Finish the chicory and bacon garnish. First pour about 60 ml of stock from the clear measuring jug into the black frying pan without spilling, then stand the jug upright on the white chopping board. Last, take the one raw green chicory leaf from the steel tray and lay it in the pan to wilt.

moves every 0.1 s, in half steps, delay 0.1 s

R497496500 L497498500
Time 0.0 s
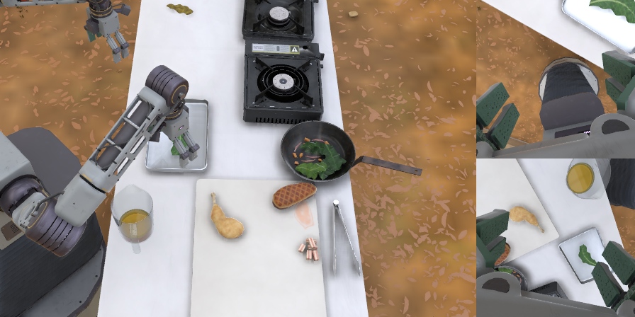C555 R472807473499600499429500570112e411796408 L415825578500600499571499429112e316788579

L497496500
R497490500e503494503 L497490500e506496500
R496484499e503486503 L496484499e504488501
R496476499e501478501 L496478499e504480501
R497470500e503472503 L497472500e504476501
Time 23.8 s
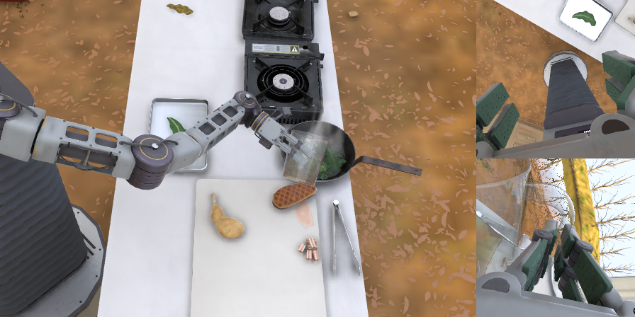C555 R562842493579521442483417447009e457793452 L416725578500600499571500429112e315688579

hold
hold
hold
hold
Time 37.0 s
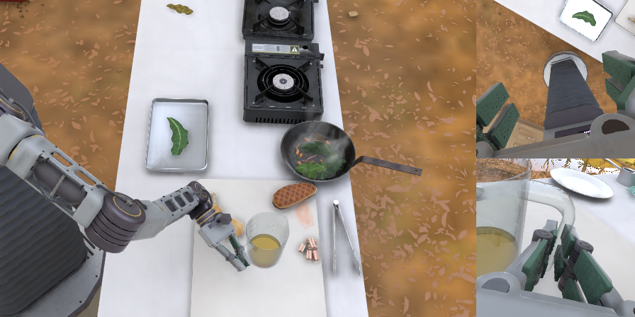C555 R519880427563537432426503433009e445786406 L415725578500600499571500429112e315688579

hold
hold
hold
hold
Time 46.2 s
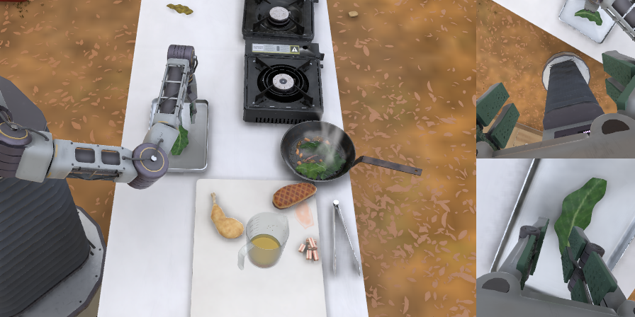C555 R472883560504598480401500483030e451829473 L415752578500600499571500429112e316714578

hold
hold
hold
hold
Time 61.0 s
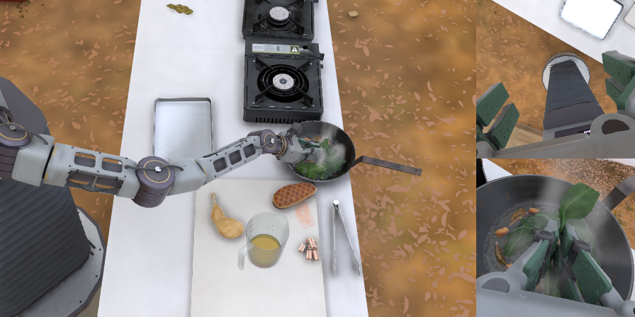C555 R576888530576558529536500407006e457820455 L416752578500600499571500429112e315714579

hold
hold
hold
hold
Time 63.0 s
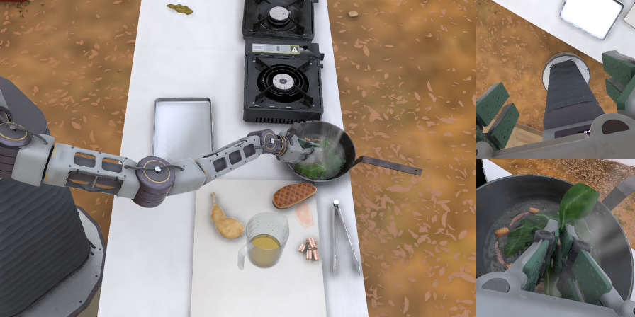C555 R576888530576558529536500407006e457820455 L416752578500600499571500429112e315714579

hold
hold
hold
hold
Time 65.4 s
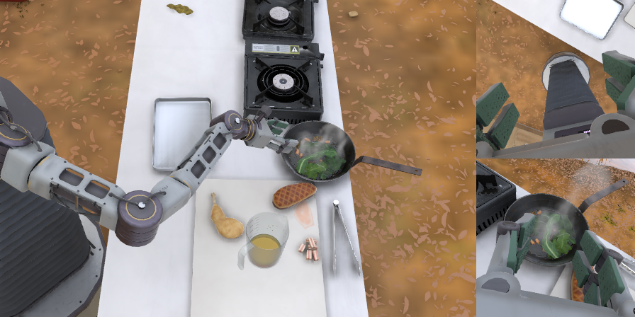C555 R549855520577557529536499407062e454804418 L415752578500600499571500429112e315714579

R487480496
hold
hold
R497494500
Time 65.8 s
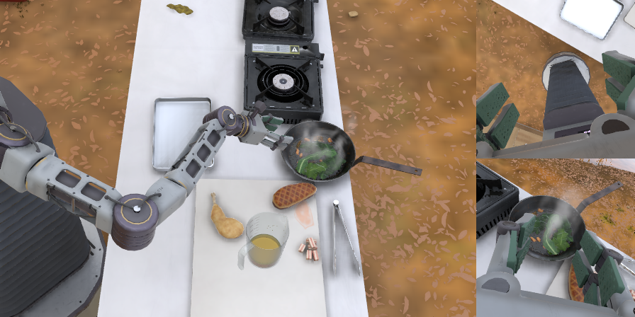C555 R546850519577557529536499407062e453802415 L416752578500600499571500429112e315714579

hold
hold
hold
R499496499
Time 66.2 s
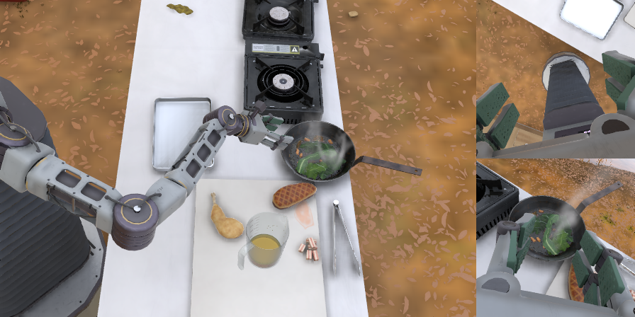C555 R546850519577557529536499407062e453802415 L415752578500600499571500429112e315714579

hold
hold
hold
hold
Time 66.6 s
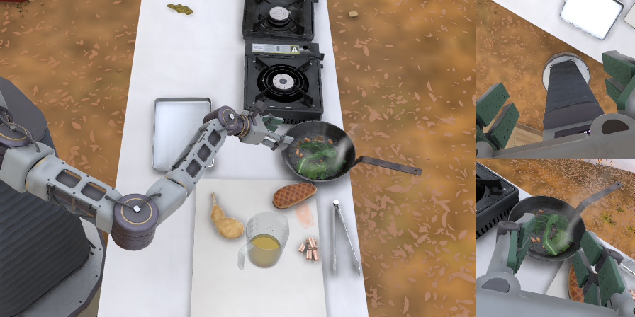C555 R546850519577558529536499407062e453802415 L416752578500600499571500429112e315714579

hold
hold
hold
hold
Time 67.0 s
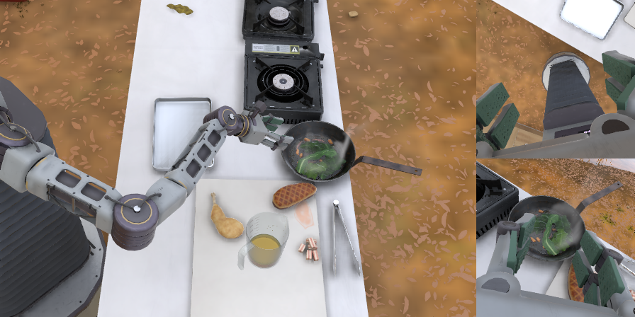C555 R546850519577558529536499407062e453802415 L415752578500600499571500429112e315714579

hold
hold
hold
hold
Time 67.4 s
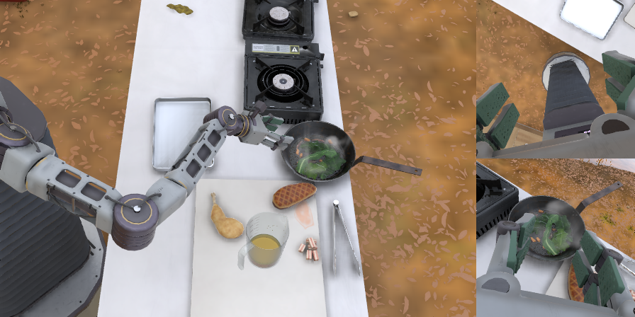C555 R546850519577558529536499407062e453802415 L416752578500600499571500429112e315714579

hold
hold
hold
hold
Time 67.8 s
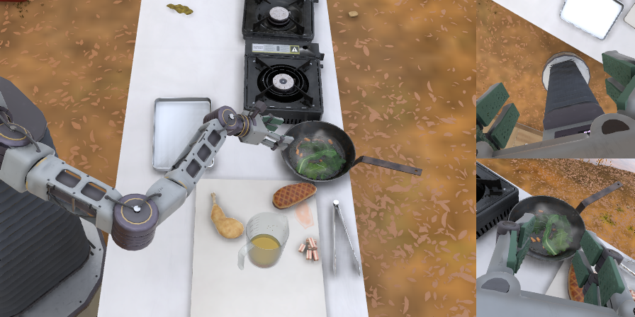C555 R546850519577558529536499407062e453802415 L415752578500600499571500429112e315714579

hold
hold
hold
hold
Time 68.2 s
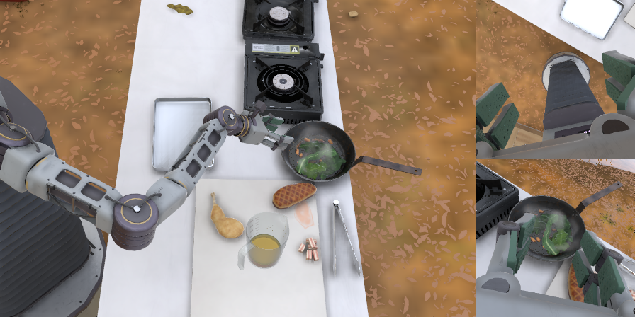C555 R546850519577558529536499407062e453802415 L415752578500600499571500429112e315714579

hold
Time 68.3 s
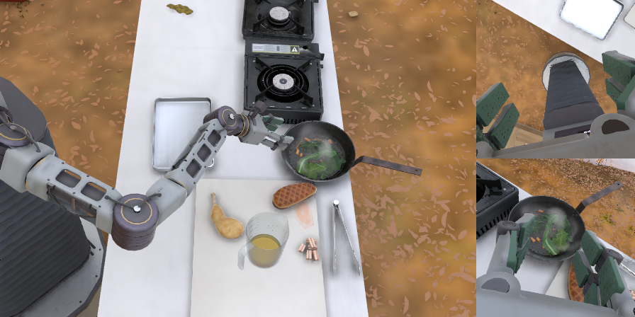C555 R546850519577558529536499407062e453802415 L415752578500600499571500429112e315714579

hold
hold
hold
hold
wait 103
done
